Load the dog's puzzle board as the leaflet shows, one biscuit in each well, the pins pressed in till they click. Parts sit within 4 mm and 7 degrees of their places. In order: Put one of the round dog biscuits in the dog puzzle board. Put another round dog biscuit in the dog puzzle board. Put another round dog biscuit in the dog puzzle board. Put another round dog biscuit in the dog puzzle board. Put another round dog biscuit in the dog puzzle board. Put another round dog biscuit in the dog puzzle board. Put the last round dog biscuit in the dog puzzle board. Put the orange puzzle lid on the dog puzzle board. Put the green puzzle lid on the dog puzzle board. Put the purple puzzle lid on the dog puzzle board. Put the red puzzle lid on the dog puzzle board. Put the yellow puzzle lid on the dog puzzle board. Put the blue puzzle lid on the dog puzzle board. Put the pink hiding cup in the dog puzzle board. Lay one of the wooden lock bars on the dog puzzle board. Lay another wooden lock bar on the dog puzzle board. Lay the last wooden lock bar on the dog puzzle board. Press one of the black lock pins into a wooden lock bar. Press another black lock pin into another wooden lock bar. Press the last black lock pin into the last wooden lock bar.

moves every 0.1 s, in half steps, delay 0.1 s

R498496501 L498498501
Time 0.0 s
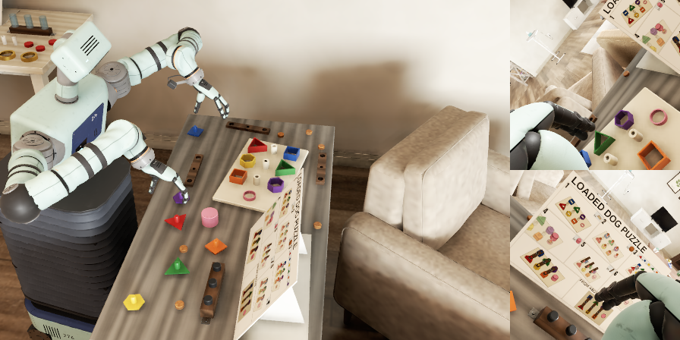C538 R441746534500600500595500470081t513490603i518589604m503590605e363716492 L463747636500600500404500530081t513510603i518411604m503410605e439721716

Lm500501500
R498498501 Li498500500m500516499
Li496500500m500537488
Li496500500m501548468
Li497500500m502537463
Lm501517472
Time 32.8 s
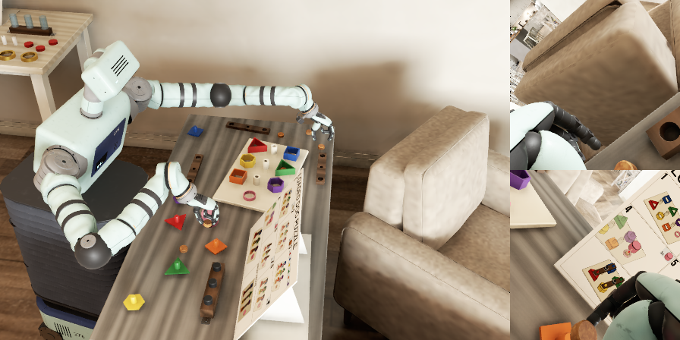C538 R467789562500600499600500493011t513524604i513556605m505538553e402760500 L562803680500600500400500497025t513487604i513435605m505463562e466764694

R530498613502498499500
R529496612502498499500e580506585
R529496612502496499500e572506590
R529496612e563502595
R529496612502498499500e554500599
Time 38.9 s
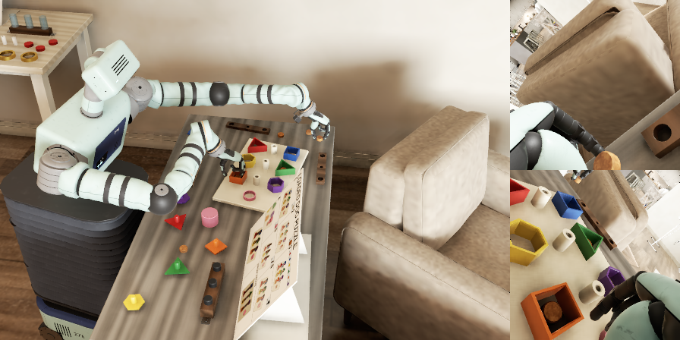C538 R478797613501600500599499512025t512513604i512565605m505537562e430764543 L555795675501600501400501499011t512477605i513445606m506463556e464765701

R449496402498474501500 L410464445498504501500
R448498400498474501500 L403488442499504503500m500500498
R448498400499474503500 L417504450
R449498402499472503500 L436510462499502503500
R449498402498472501500 L458514474
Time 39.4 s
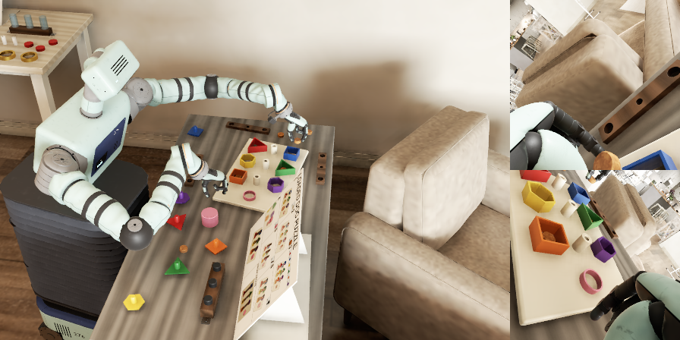C538 R466797588501600500594499534025t512513604i512565605m505537562e414768513 L535794663501600501400501501011t512477605i513445606m506463553e457766713

R449498402501474502500 L478514488
R448498400501474502500 L490508495
R448500400498474501500
R449504402498474501500e394492443
R451508406499474503500e397492455 L498496501500502500500
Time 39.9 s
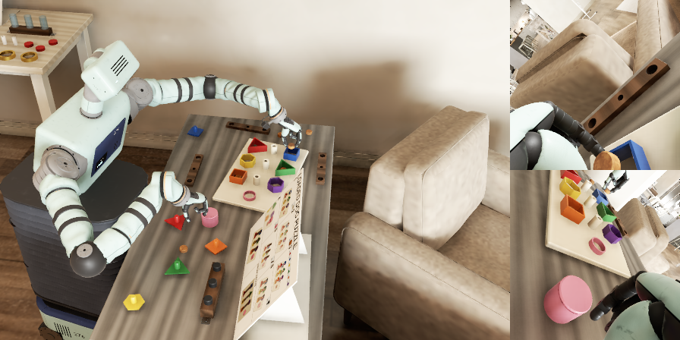C538 R451798559501600500581499558025t512513604i512565605m505537562e386766492 L532796661500600500400500501011t512477605i513445606m506463553e456767713

R458512420501478502500
R468516440500484500500
R481520465498488501500
R492518484
R496508493
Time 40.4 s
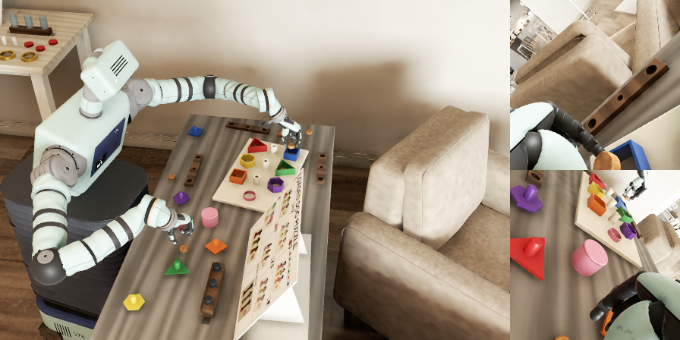C538 R445803547500600500574500567025t512513604i512565605m505537562e370765487 L533796661500600500400500502011t512477605i513445606m506463553e456767713

R497500499
hold
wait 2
Lt502488496m500499499
hold
R499498503 L501498502
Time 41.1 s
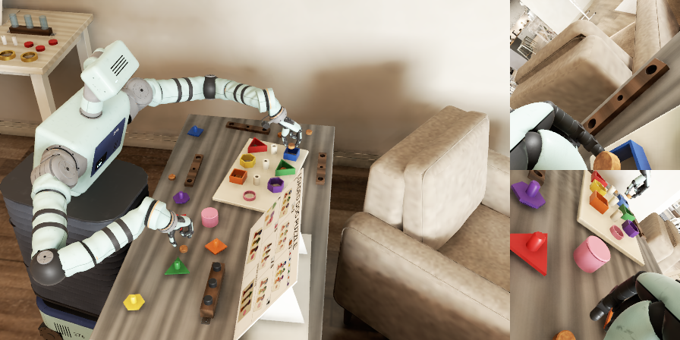C538 R445803547500600500574500567025t512513604i512565605m505537562e370765487 L533796661500600500400500502011t513477604i513445606m506462552e456767713

hold
hold
hold
R497512499t500501500i500499500 L499504498
R497528499t501505500i501495500m500500499 L500514500
R497530499t500502500i500498500m499500500 L500516500
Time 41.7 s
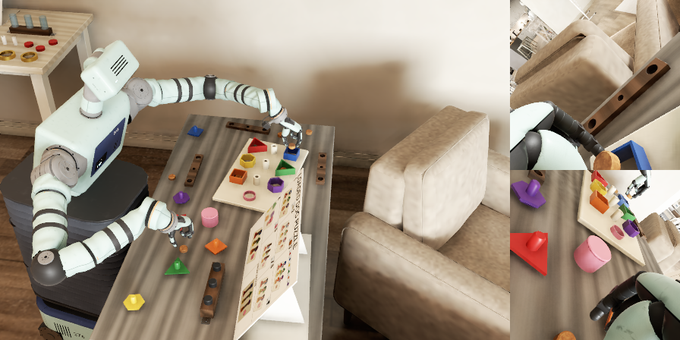C538 R445806548500600500574500567024t512514604i512564605m505537562e370767487 L533798661500600500400500502011t513477604i513445606m506462552e456768713

R500524500t500503500i500498500 L500510500
R498518501t500507499i500494499m500500499 L500506500
R498512501t500501500i500499500m501500500 L497502499
Rt501505500i501495500m500500499
Rt500497501i500502501m500500501
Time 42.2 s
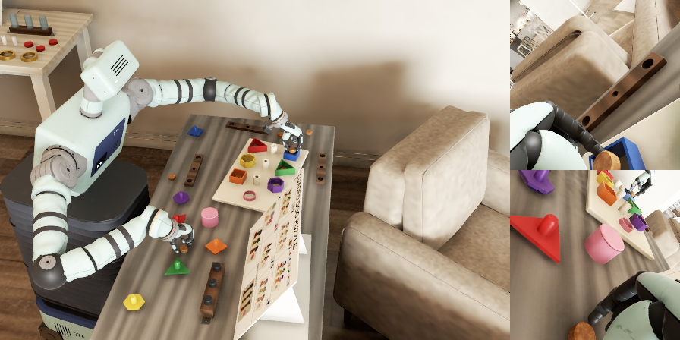C538 R445811548500600500574500567017t513519604i513560605m505536561e370770488 L534801661500600500400500502011t513477604i513445606m506462552e456769713

hold
R497498499t500497500
Lt499505500i499497500
Ri500501500 Lt499509501
Lt499509501
Lt499509500i499497500
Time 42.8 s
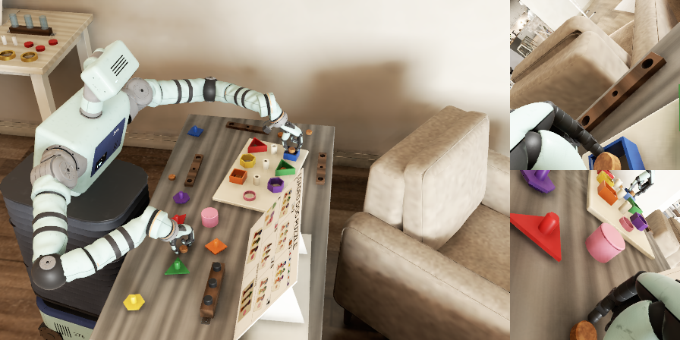C538 R445811548500600500574500567020t513517604i513562605m505536562e369770488 L533801661500600500400500502020t512485605i512443606m506462552e456769713

L498498501t499506499i499497500
Li500496500
Lt500500499i499495500
Lt500499500i499494501
Li499494501
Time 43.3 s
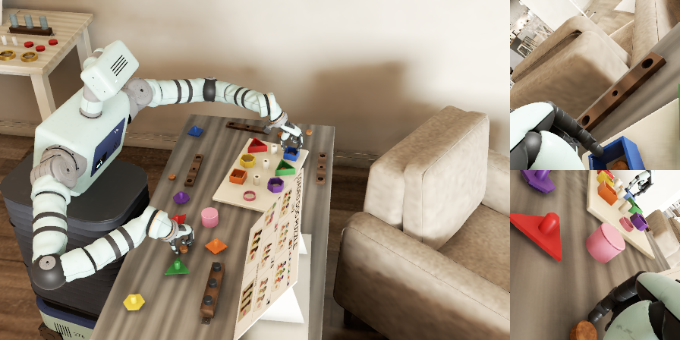C538 R445811548500600500574500567020t513517604i513562605m505536562e369770488 L533801661500600500400500502025t511489604i512440606m506462552e456769713

Li499494500
Li500495500
hold
hold
Rt500503500i500497500 Lt501499500i501501499m500501507
Rt500505500i500495500
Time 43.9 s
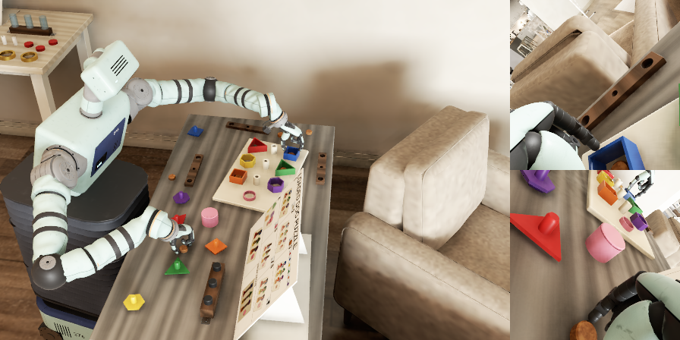C538 R445811548500600500574500567019t513517604i513562605m505536562e369770488 L534801661500600500400500502028t512488604i512434606m506463553e456769713

Ri500495500
Rt500504500i500494500 Lm500500505
Rt500504500i500494500
Rt500501500i500496500
Rt500503499i500496499
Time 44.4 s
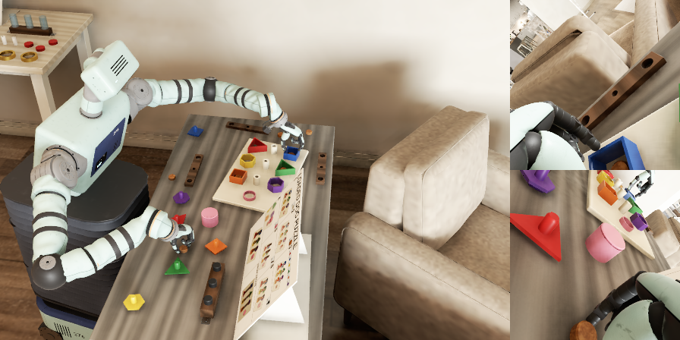C538 R445811548500600500574500567012t513522605i513556606m505536562e369770488 L534801661500600500400500502026t512488604i512435605m506463562e456769713

Rt500508498i501492497m500500498
R498494501t501511497i502490496m500500497 L498494501
R498482501 L497486507
R502466503t501512497i501490497m500500497 L495480515500504500500
R511448514m500500497 L491482527500514500500
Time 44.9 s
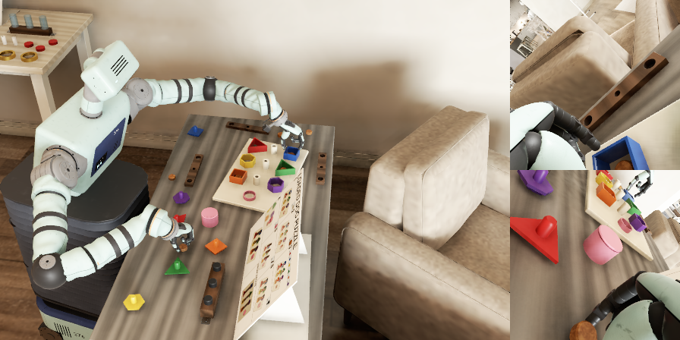C538 R445808548500600500574500567011t513523604i514555605m505537559e370768488 L533799663500600500400500503026t512488604i512435605m506463562e456768714

R522438529 L489488540500522500500
R541442552 L486492551500530500500
R560454571m500500497 L485496559500536500500
R570470584502502499500 L485498563498538501500
R572484587 L485498563498536501500
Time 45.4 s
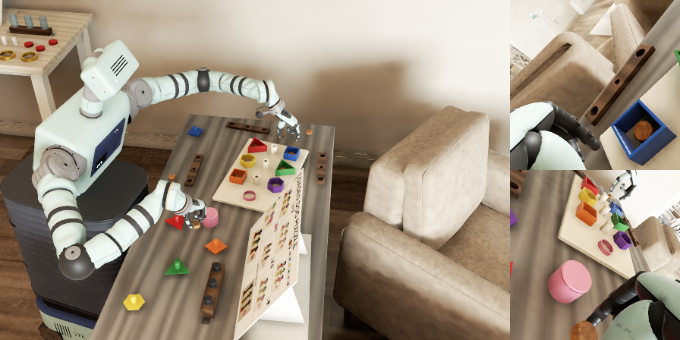C538 R459795563500600500574500567011t513523604i513555605m505537555e392766495 L530798677500600500405500532026t512488604i512435605m506463562e447765726

R572494587m500501498 L484498562500536500500
R572496587499502498500 L484500562500538500500
R574496586e585512584 L484504562500538500500
R574498586501502497500 L485506559500536500500
R573502584 L485508549500532500500
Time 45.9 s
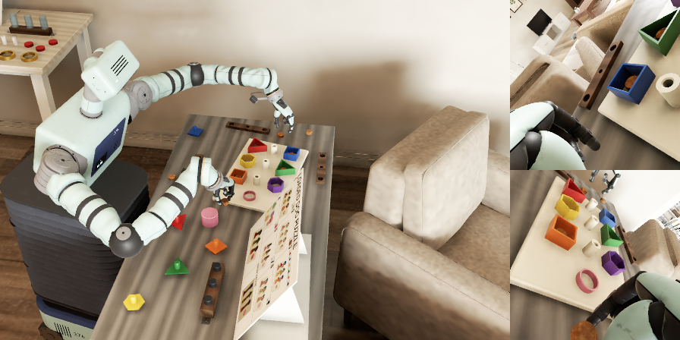C538 R480795587499600499575501566011t513523604i513555605m505538553e417767517 L526799694501600500422501563026t512488604i512435605m506463562e440764732

R569504582502504496500 L489510535500524500500
R557512570 L491512520501516502500
R544516553 L494510509501510502500
R525518529
R512516512
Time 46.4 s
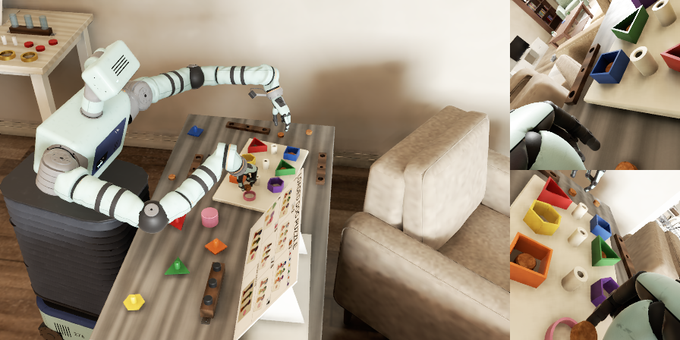C538 R495799605500600500576500565011t513523604i513555605m505538553e427767536 L525803700500600499432500574026t512488604i512435605m506463562e439767732

R502510503 L496496498
hold
hold
hold
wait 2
R497496495 L496494498
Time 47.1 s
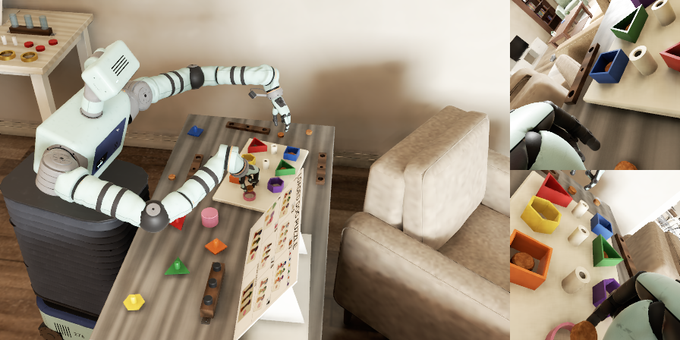C538 R495800605500600500576499565011t513523604i513555605m505538553e427769537 L525803700500600499432500573026t512488604i512435605m506463562e439767732

hold
hold
hold
R497506502 L496512500t500499500i500501500
R497514502t500511497 L496526500502500499500t501495500i501504500
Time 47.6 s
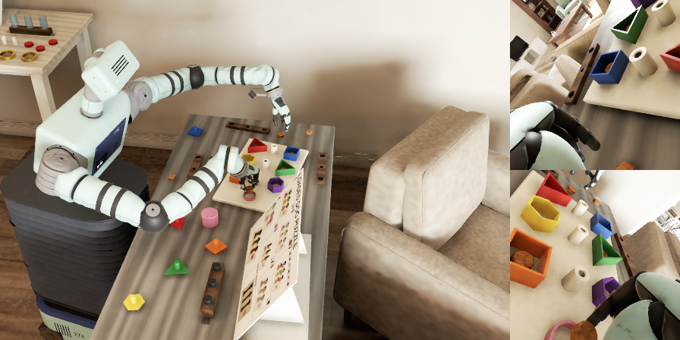C538 R495800605501600500576499565011t513523604i513555605m505538553e427769537 L525803699500600500432500573026t512488604i512435605m506463562e439767732

R497516499 L496530500t500498500i500502500
R497512499 L497524499t500498500
R497506499 L497516499t500494500i500505500m500500499
R497502499 L494510499t500499500i500501500m499500500
L496504498t501496500i501505500
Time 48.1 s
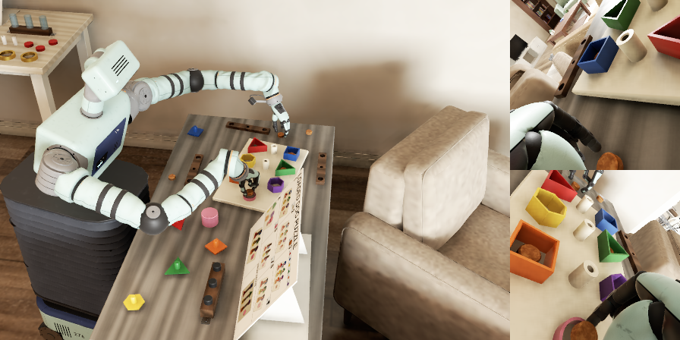C538 R495804605500600500576499565011t513523604i513555605m505538553e427771537 L525811700500600500432500573019t513483604i513439605m506463562e438771731

Lt500501500i500498500m500500501
L497496499
hold
Rt498493500i500503500
Rt498491500
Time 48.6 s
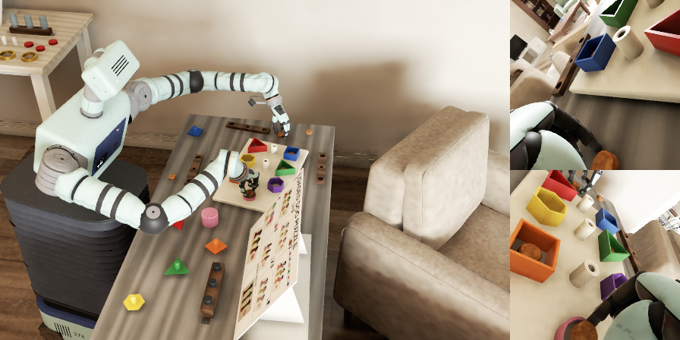C538 R495804605500600500576499565011t513523604i513555605m505538553e427771537 L525811700500600500432500573020t513483604i513438605m505463562e439771731

Rt498491500
Rt498491500i499503500
Ri502504500
Rt499497500i501504500
Ri502504500
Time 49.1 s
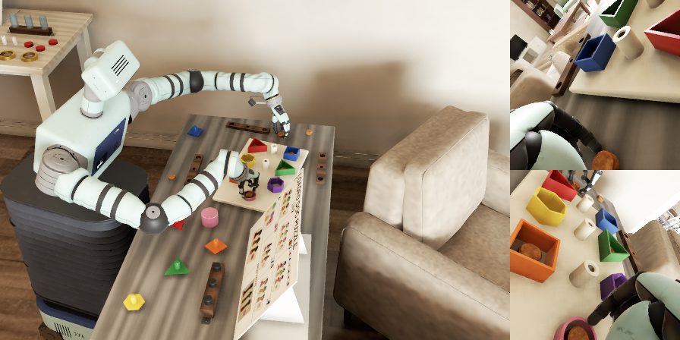C538 R495804605500600500576499565026t510511604i513560605m505538553e427771537 L525811700500600500432500573020t513483604i513438605m505463562e439771731

Rt500501500i502505500
Ri502505500
Ri502504500
Ri502502500
Ri502501500
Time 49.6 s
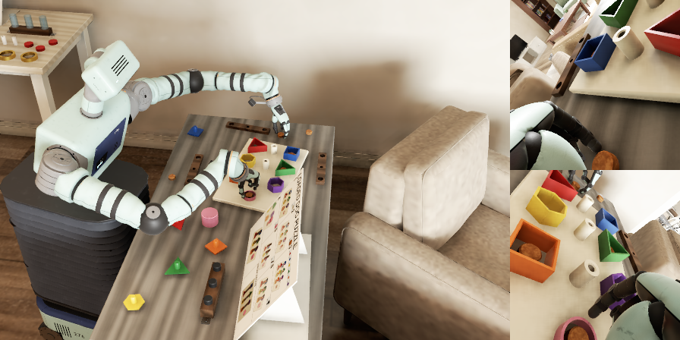C538 R495804605500600500576499565028t510511604i516567605m505538553e427771537 L525811700500600500432500573020t513483604i513438605m505463562e439771731

hold
Rt503501500i496499500m500499509 Lt500498500i500502500
Rt503504500i496497500 Lt500495500i500504500
Rt502501500i496499500 Li500504500
Rt501504500i499497500 Lt500496500i500504500
Rt500499500i499500500 Lt500497500i500504500
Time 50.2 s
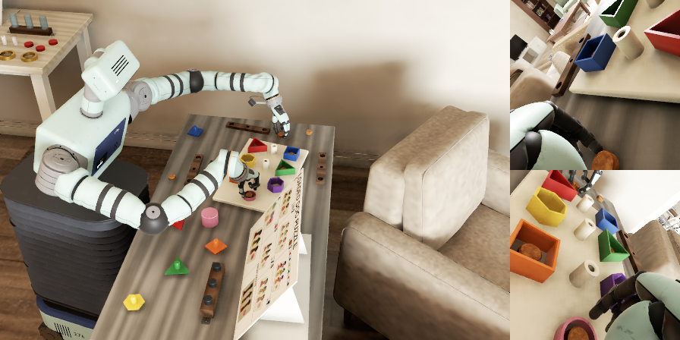C538 R495804605500600500576499565025t512514604i513565605m505537562e427771537 L525811700500600500432500573013t513479604i513442605m505463562e439771731

Lt500497500i500504500
Lt500499500i500501500
Lt500497499i500503499m500500499
Lt500493498i501507498m500500497
Lt501490497i502511497
R496494498 L497494499m500500497
R491482501500496500500 L496480498500502500500m500500497
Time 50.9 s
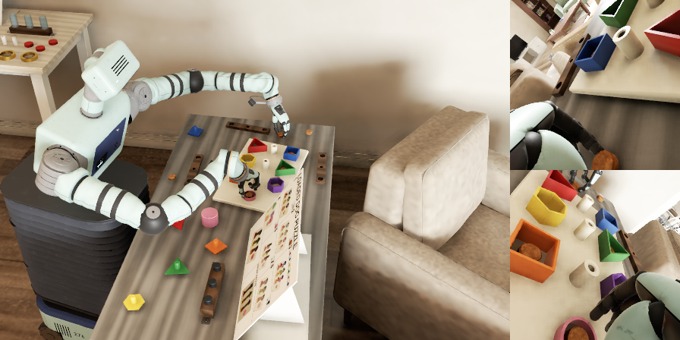C538 R495804605500600500576499565026t512513604i512565605m505537562e426771537 L525811700500600500432500573010t513476604i514444605m505463560e439771731

R481470507500492500500 L495462496500506500500
R457468515500478500500 L488442491500514500500m500500497
R431474526500464500500 L480428482500524500500
R408482538500454500500 L460430459500534500500
R392488543499444503500 L441440435500538500500m500500498
